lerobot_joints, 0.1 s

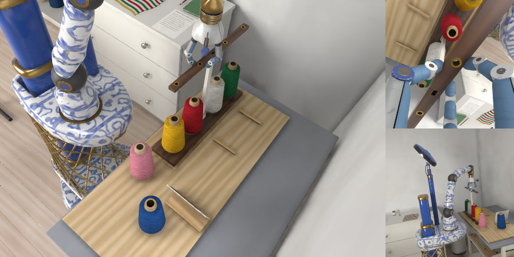R joints -37 15 0 71 1 95 -146, 406 267 1173, -2 0 -100, -100 -6 2, 34, tips 0 -19 147, 23 15 147, -24 15 147. Torso joints 487. Base. Camera 797 -308 1794, -33 47 -82, 75 66 8
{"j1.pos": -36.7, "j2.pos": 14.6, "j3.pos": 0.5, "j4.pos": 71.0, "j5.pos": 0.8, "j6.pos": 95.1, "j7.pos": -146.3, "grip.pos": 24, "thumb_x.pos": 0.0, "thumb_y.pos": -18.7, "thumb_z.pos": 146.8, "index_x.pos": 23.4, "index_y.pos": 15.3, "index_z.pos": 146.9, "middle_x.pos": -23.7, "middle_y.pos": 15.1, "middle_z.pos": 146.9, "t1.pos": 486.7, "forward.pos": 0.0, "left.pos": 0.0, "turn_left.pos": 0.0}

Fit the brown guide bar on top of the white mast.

{"j1.pos": -36.8, "j2.pos": 14.1, "j3.pos": 0.6, "j4.pos": 73.0, "j5.pos": 0.8, "j6.pos": 93.6, "j7.pos": -146.1, "grip.pos": 13, "thumb_x.pos": 0.0, "thumb_y.pos": 4.4, "thumb_z.pos": 133.9, "index_x.pos": 16.2, "index_y.pos": -1.6, "index_z.pos": 141.5, "middle_x.pos": -16.6, "middle_y.pos": -2.0, "middle_z.pos": 141.4, "t1.pos": 486.8, "forward.pos": 0.1, "left.pos": -0.1, "turn_left.pos": 0.0}
